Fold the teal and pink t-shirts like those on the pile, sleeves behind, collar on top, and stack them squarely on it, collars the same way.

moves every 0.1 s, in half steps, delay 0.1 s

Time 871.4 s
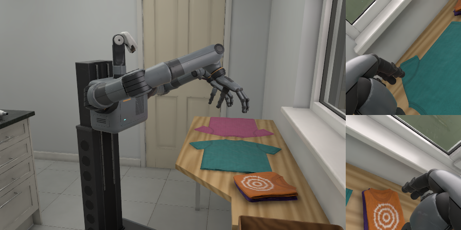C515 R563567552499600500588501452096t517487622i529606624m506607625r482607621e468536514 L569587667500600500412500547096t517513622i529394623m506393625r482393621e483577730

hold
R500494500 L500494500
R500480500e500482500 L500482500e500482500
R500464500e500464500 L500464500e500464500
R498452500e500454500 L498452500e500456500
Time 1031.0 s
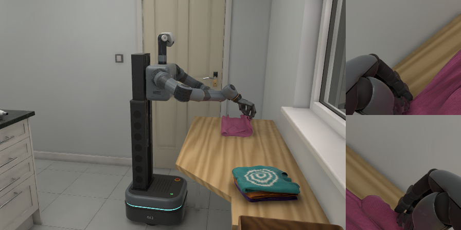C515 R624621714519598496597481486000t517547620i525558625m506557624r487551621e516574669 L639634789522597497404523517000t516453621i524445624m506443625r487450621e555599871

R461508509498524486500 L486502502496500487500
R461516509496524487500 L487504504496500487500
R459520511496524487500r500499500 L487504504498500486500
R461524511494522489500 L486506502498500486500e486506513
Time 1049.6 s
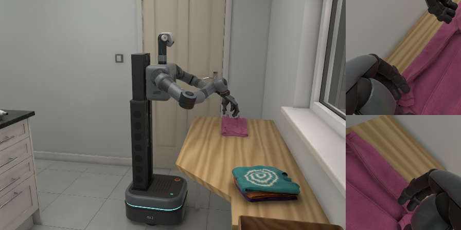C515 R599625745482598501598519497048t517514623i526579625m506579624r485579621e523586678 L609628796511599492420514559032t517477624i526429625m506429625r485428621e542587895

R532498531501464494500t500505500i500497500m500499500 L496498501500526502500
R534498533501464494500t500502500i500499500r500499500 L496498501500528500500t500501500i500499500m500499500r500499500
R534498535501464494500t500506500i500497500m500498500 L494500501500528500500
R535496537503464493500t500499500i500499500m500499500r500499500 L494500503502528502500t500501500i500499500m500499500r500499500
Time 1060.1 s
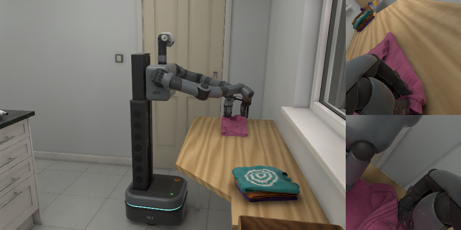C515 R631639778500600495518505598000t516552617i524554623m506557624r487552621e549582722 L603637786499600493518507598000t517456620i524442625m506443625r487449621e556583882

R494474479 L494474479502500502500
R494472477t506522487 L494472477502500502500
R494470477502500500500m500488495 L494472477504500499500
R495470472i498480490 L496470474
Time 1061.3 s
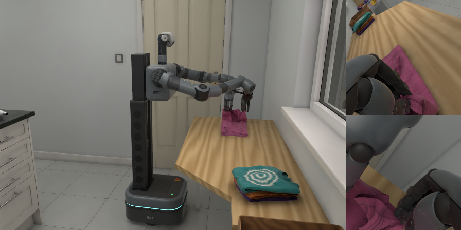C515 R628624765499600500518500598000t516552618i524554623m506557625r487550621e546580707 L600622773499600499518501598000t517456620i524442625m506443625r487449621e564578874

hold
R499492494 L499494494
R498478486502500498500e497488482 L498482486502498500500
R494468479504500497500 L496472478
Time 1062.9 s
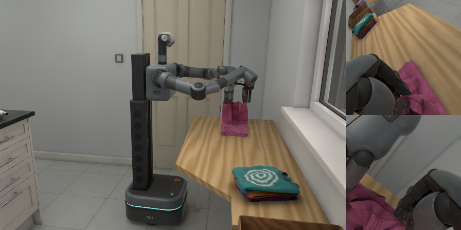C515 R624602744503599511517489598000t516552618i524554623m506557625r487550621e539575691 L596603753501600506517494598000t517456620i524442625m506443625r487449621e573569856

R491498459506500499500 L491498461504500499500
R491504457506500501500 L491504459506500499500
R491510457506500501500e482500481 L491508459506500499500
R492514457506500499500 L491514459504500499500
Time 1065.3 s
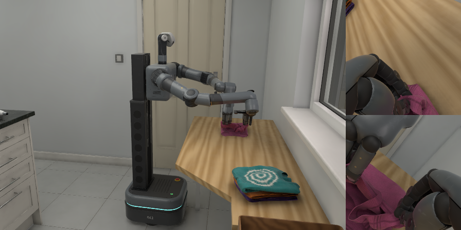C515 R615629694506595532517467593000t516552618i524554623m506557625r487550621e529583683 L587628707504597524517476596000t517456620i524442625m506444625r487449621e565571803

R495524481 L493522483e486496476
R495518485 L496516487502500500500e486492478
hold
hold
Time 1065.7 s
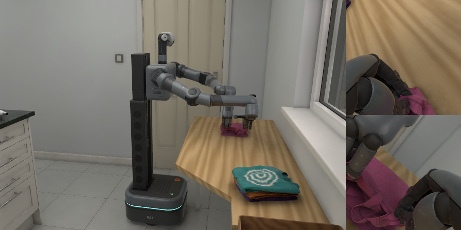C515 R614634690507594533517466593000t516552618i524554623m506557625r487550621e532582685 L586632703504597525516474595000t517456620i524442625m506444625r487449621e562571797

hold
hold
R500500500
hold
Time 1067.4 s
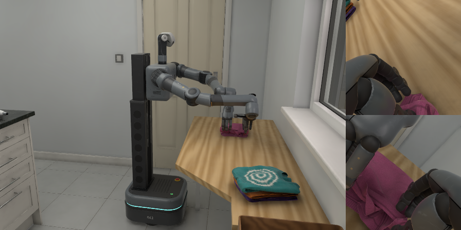C515 R614635687504597525517475595023t517527623i525566624m506567624r486567621e531582684 L586634699503598518517482597023t517473624i525433625m506433624r486433621e562569797

R496500487492500501500 L497502482492500501500t500503500i500497500m500497500r500497500e494498489
R496498487492500501500t500497500i500502500m500502500r500502500 L497502480492500501500t500503500r500498500e491498493
R496500487492500501500i500502500 L497500480490500502500i500498500m500498500e495498493
R498498486492500501500t500498500i500502500m500502500r500502500 L497500480490500502500t500503500i500498500m500498500r500498500e493500495
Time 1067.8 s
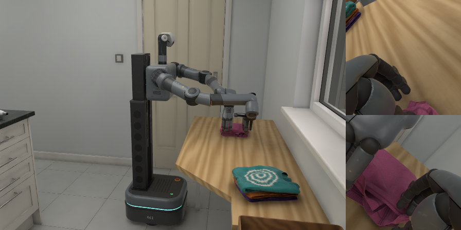C515 R613636684503598520517480596029t517524623i526569624m506570624r485570621e531582683 L585635695502599512518488598028t517476624i526430625m506430624r485430621e560568795

R498498486492500503500 L497500482490500502500e495504495
R498494486492500501500t500498500i500502500m500502500r500502500 L495496483490500504500i500498500m500498500r500498500
R498492486490500502500 L495492483490500504500
R498488486490500502500 L497490480490500502500t500501500r500499500
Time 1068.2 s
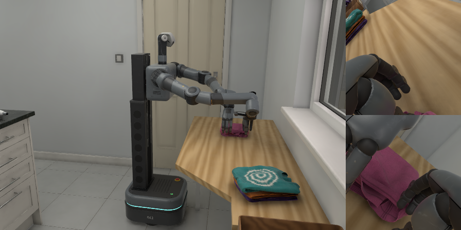C515 R612635681502599514517486597033t517522623i526571624m506572624r485572621e531581683 L585634691501600504518496598033t516478624i526428625m506428625r485428621e559569793

R498486490490500502500m500501500r500501500 L497488480490500502500i500499500r500499500
R496486490490500502500e494488489 L497488482490498502500e499494496
R497492492 L498492490
R500496498498500500500
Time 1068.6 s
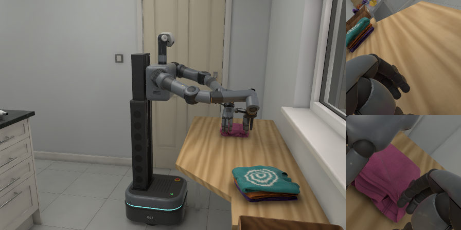C515 R612632678501600506517494598035t517521623i526573624m506573625r485573621e529579681 L584632686499600497518503598035t516479624i526427625m506427625r485427621e558569792

hold
hold
R500496500 L501484508
R498490500 L500466514
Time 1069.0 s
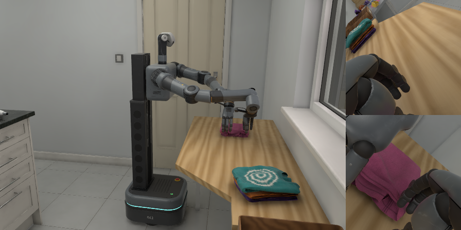C515 R612632677501600505518495598035t517521623i526573624m506573625r485573621e529578681 L584632686499600496517504598035t516479624i526427625m506427625r485427621e558568792

R498486500498500500500 L501458518498498500500
R500486502 L502456522498496500500
R500486502498500500500 L505460528498496500500
R500486500 L507466531498496500500e527472540
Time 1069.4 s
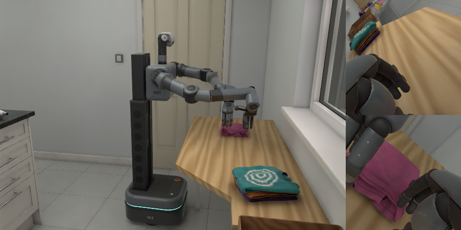C515 R612630677501600505517495598035t517521623i526573624m506573625r485573621e529578680 L584623690500600495516505599035t516479624i526427625m506427625r485427621e564564799

R500484500498500500500 L508470535498496502500e526470546
R500482502498500500500 L509470543498496502500
R498484502498500500500 L515472552496496501500
R498484500496500501500 L518472558496494501500
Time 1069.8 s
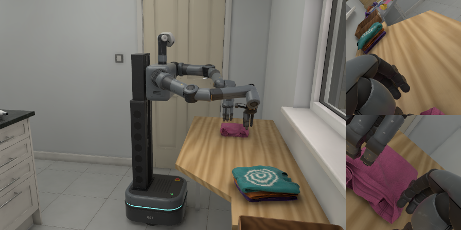C515 R612626677500600503517497598035t517521623i526573624m506573625r485573621e528577679 L586616697499600494512506599035t516479624i526427625m506427625r485427621e570557809

R500486500 L520476568496494503500
R500486500496500501500 L523476573496494503500e518478578
R498488502 L528476580496492501500
R499488504496500501500 L529476586496492501500
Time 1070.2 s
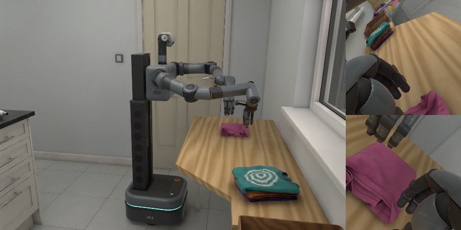C515 R612623677500600501517499598035t517521623i526573624m506573625r485573621e528576678 L590611712499599490508510599035t516479624i526427625m506427625r485427621e574553826

R499488504496500501500 L530478592496492501500
R499488508496500501500 L531480596496492501500e494488596
R498488511496500501500 L532480600496492501500e486486598
R496490513494500501500 L530480602496492503500e479490599
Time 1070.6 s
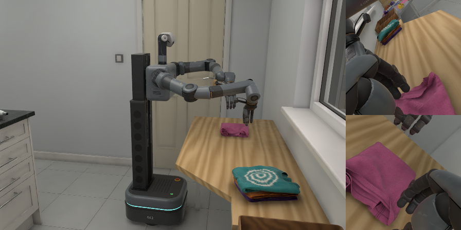C515 R612621678499600498517502598035t517521623i526573624m506573625r485573621e527575677 L596606732501599486501514599035t516479624i526427625m506427625r485427621e574550847

R496490515494500501500 L528480603496492501500e472494596
R499490518496500501500 L526484603496490501500e465496593
R499490520496500501500 L524482601496488501500e460492586
R498490523494500501500r500499500 L520482602496488501500e453488581
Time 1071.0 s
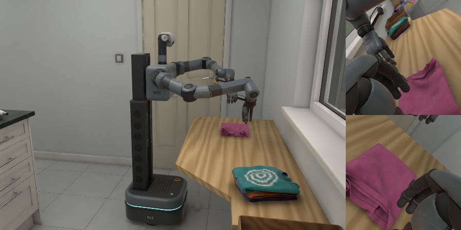C515 R611618681499600494517506598035t517521623i526573624m506573625r485573621e525575676 L602601754502598482494518598035t516479624i526427625m506427625r485427621e568548868

R498492523494500501500m500499500 L516482603496488501500e445488581
R498494525494500501500 L512484605496486501500e440490575
R499494527492500501500 L510484606496486501500e433486570
R497496529492500501500 L510484606496486501500
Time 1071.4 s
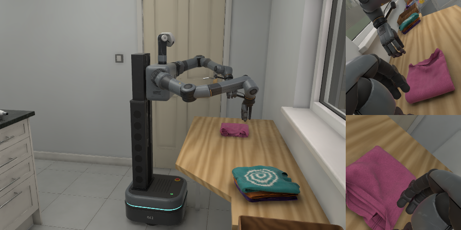C515 R611617686498599489517511598035t517521623i526573624m506572624r485572621e524575675 L605598777504598479485522596035t516479624i526427625m506427625r485427621e556546886

R497498529494500501500t501504500i500498500m500499500 L508484604496484501500
R499500529494500501500t500501500i500499500 L506488605498484498500
R499502531492500501500 L504490603498486498500
R498504535492500501500e502494500 L501490599496486501500
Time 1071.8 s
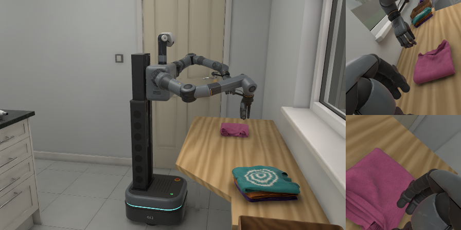C515 R610616692497599484517517597032t517523623i526571624m506572624r485572621e524575675 L606595801507597476474525593035t516479624i526427625m506427625r485427621e538542899

R499504539492500501500e502496502 L501492597496486501500
R497504543492500501500r500499500 L500492595498486500500
R498508545492500501500 L496494594498488500500
R500510545492500501500 L493494590498490498500
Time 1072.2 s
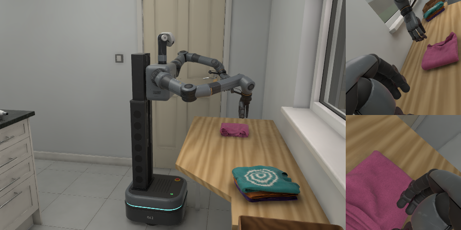C515 R610617701496597477517523596033t517522623i526571624m506571624r485572621e525575676 L605593822510596474464528589035t516479624i526427625m506427625r485427621e522537905

R498510547492500501500 L489496589498490498500
R498508549492500501500 L486496586498490500500
R498510549492500501500t500504500i500498500m500499500 L484496582498490500500e444494504
R498510547492500501500t500501500i500499500 L481496580500490500500
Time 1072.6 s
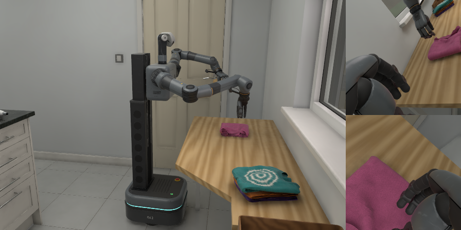C515 R609619711495596471517529594033t517522623i526571624m506571624r485571621e527577678 L602591842514595472458531585035t516479624i526427625m506427625r485427621e508533906

R500510547492500501500t500505500i500498500 L478496575500490500500
R500512547492500501500t500499500i500501500r500499500 L478496573500492500500e451506500
R498512545492500501500i500500501 L479496569498492498500e454516502
R497512543494500501500i500501500 L481498564498492498500e458524503
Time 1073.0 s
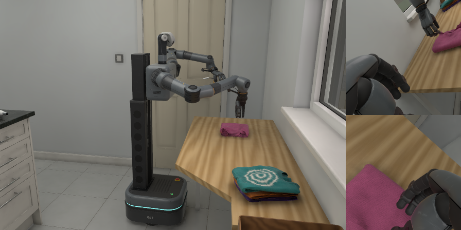C515 R609622721493594465516535592028t517525623i526570624m506570624r485571621e530578681 L597591858516595473452532582035t516479624i526427625m506427625r485427621e497533906

R499510541494498501500 L480498558500494500500e462522503
R501510538494500501500i500499499 L479498554500494500500e467516500
R500510536494500501500 L480500550500494500500e471508497
R498510533494500501500 L482500546500494500500e479502496
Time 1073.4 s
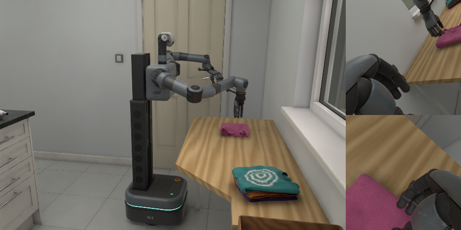C515 R608624730493592461516540590031t517523623i526571624m506570624r485570621e534579685 L593590871519594472448534578035t516479624i526427625m506427625r485427621e488537906

R499508529496500501500 L483498540
R498508525496500501500 L486500535500496500500
R498504514 L493500519
L497500507
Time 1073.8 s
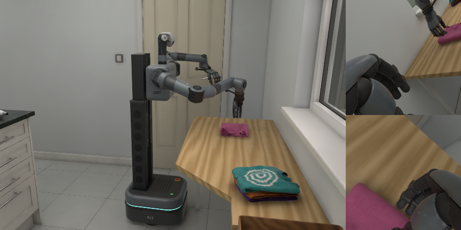C515 R608626736492590457516544589030t517523623i526570624m506570624r485570621e536580689 L589590880520594472445534576035t516479624i526427625m506427625r485427621e483538905

hold
hold
hold
R500502500
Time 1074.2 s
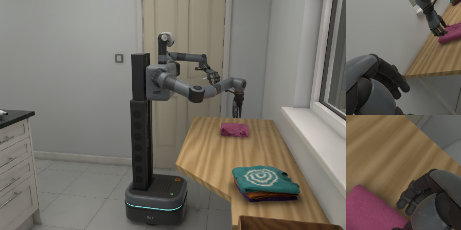C515 R608626737492590457516544588030t517523623i526570624m506570624r485570621e536580689 L588590881520594473445534576035t516479624i526427625m506427625r485427621e483538905

R500506502
R500508502
R500510502500502500500
R500512502
